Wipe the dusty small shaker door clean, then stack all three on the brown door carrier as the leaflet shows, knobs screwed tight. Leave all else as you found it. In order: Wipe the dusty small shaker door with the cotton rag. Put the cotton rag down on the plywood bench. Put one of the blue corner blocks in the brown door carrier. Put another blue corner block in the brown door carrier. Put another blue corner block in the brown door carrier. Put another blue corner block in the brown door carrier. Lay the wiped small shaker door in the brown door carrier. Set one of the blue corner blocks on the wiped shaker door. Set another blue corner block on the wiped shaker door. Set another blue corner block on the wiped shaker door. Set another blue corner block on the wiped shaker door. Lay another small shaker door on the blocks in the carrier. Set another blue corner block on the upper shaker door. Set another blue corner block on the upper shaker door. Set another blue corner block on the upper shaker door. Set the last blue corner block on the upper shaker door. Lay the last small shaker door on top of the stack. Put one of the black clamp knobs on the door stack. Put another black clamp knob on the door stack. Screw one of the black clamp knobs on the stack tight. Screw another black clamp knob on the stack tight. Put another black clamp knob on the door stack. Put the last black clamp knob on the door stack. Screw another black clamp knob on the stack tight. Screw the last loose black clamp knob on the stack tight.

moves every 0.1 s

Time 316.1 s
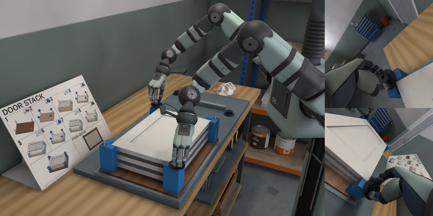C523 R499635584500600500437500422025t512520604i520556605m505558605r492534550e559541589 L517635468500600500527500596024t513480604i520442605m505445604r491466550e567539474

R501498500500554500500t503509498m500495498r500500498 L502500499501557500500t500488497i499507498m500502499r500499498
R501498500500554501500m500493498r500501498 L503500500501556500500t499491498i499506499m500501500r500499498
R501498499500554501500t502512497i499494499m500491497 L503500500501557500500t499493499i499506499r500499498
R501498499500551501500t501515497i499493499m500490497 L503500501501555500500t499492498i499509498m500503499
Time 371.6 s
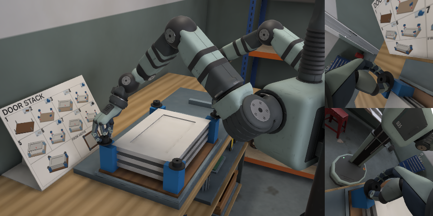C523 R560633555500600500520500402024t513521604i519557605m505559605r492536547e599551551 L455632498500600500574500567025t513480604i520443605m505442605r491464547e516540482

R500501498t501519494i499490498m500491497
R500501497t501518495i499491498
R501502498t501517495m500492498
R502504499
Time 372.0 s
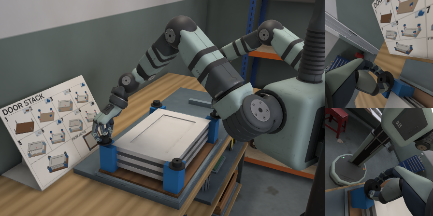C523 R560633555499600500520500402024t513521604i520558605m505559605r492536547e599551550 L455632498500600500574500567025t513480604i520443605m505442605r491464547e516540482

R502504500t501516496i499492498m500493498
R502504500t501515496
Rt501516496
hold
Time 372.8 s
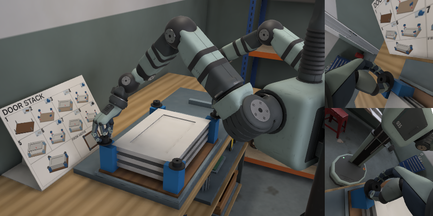C523 R560633555500600500520500402025t512521604i520558605m505559605r492536547e599551551 L455633498500600500574500567025t513480604i520443605m505442605r491464547e516540482

R503500500
hold
R503501500
R502502500
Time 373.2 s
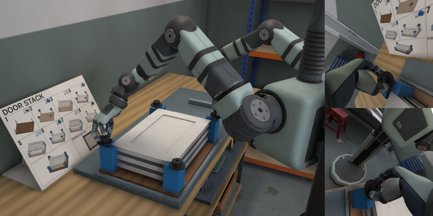C523 R561633555500600500520500402025t512521604i520557605m505559605r492536547e599551550 L455632498500600500574500567025t513480604i520443605m505442605r491464547e516540482

R501504500
hold
hold
hold
R501501500
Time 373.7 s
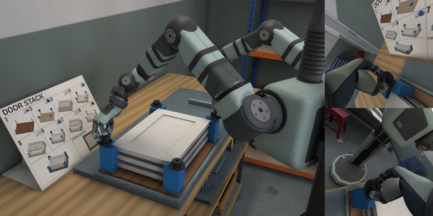C523 R560633555499600500521500402025t512521604i520557605m505559605r492536547e599551551 L455632498500600500574500567025t513480604i520443605m505442605r491464547e516540482

R501499500
R500500500
R500500499
R500500499
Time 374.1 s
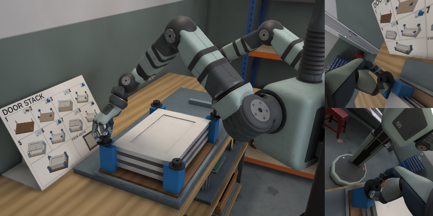C523 R560633555500600500520500402025t512521604i520557605m505559605r492536547e599551551 L455632498500600500574500567025t513480604i520443605m505442605r491464547e516540482

R500501499
R501503499t502514497i499493499m500493498
R502504499t502515496i499492498m500492498
hold
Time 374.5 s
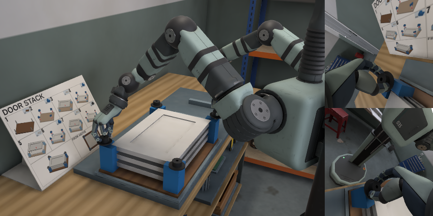C523 R560633555499600500520500402025t512521604i520557605m505559605r492536547e599551551 L455632498500600500574500567025t513480604i520443605m505442605r491464547e516540482

Ri499493498m500493498
hold
hold
R501500499t502516495i499492498m500492497
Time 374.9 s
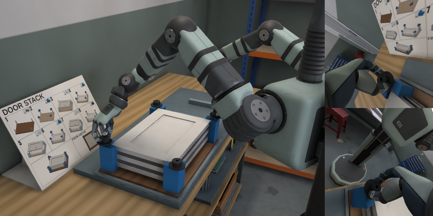C523 R560633555499600500520500402025t512521604i520557605m505559605r492536547e599551551 L455632498500600500574500567025t513480604i520443605m505442605r491464547e516540482

R501497499499500499500t503517495
R501498499497500498500
R502498500495500498500t502515496i499493498m499493498
R502499500494500497500t501512498i499494499m499494499
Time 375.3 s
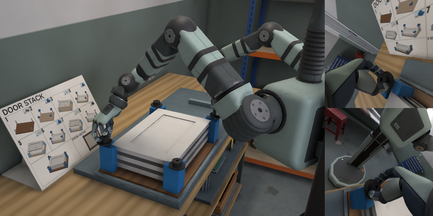C523 R560632555502600496521496402025t513521604i520557605m505559605r492536547e601554554 L455633498500600500574500567025t513480604i520443605m505442605r491464547e516540482

R502499501495500497500t501512497
R502500500497500498500
Rt501511497i499494499m501495498
Rt500510498i499495499
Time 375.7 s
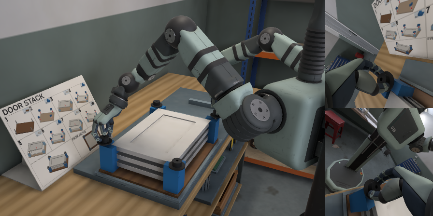C523 R560632555505599491520490403025t513521604i520558605m505559605r492536547e603559559 L455632498500600500574500567025t513480604i520443605m505442605r491464547e516540482

R501499499
hold
Rm500496499
Rt501510498
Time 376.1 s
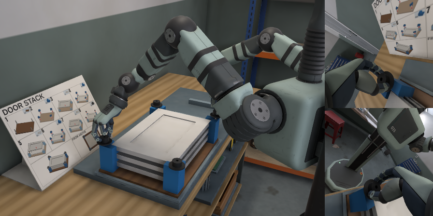C523 R560632555505599491520490403026t513520605i520558605m506559605r492536547e603559559 L455632498500600500574500567025t513480604i520443605m505442605r491464547e516540482

Ri500496499
hold
hold
R502500500t501509498
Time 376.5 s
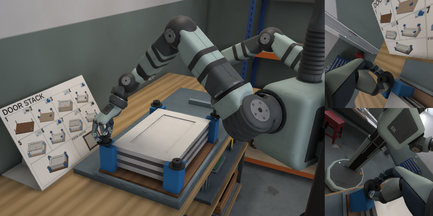C523 R560632555505599491520490403026t513521605i520558605m506559605r492536547e603559559 L455632498500600500574500567025t513480604i520443605m505442605r491464547e516540482

hold
hold
R501501499
hold
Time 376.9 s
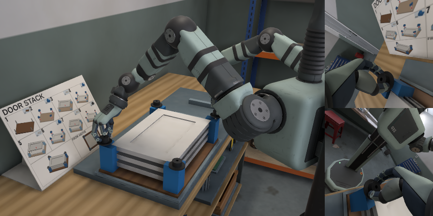C523 R560632556505599491520490403026t513520605i520558605m506559605r492536547e603559559 L455632498500600500574500567025t513480604i520443605m505442605r491464547e516540482

R502501499
R502502499t501511497i499495498m499495498
Rt501510498i499495499
R501503499t501512497i499494499m500494498
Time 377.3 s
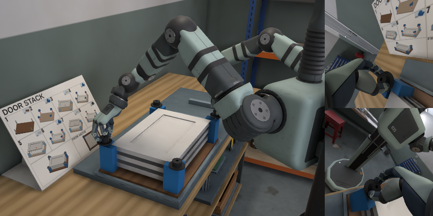C523 R560633556505599491520490403025t513521604i520558605m505559605r492536547e603559559 L455632498500600500574500567025t513480604i520443605m505442605r491464547e516540482

Rt502517495i499492498m500492497
R502499499t502519494i499490497m500491497
Rm500490497
hold
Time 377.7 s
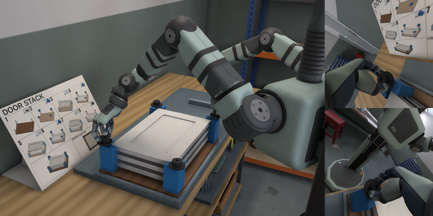C523 R560633556505599491520490403024t513521604i521557605m505559605r492536547e603559559 L455633498500600500574500567025t513480604i520443605m505442605r491464547e516540482

hold
hold
hold
R501500499t501514497i498493499m499493498r499501499
R501499499t500511498i498494499m499494499
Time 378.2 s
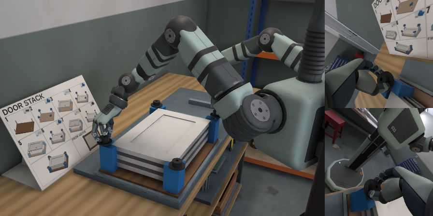C523 R560633556505599491521490403025t513521604i521557605m505559605r492536547e603559559 L455632498500600500574500567025t513480604i520443605m505442605r491464547e516540482

hold
R501499499i499495499
Rt501510498m501495499
R501500499t501509498i500496499m501496498
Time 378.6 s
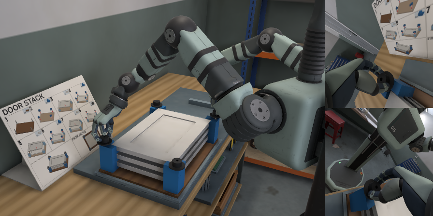C523 R560632556505599491521490403025t512521605i520558605m505559605r491537546e603559559 L455632498500600500574500567025t513480604i520443605m505442605r491464547e516540482

Rt501508498
R501501499t500507498r500500501
Rt500508498i499497499m500496499
R501501499t501510498i499496499
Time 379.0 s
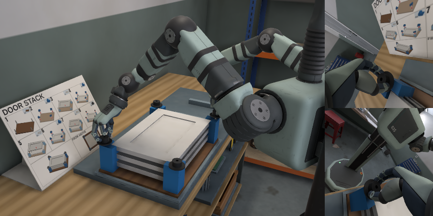C523 R559633556505599491521490403026t512520604i520557605m506559605r491537547e603560559 L455632498500600500574500567025t513480604i520443605m505442605r491464547e516540482

R502502499t501513497i499495499m499495499
R502503499t501514497i499494499m499493498
Rt501515496i499492498m500492498
R502500499t502517495i499491498m500491497
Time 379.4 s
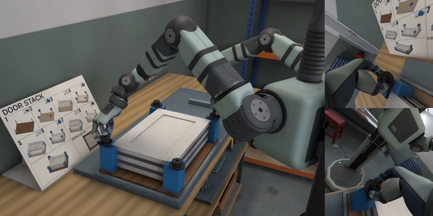C523 R560633556505599491521490403025t513521604i520558605m505559605r491537547e603560559 L455632498500600500574500567025t513480604i520443605m505442605r491464547e516540482

Rt502518495
R501500499
Rm500491497
hold
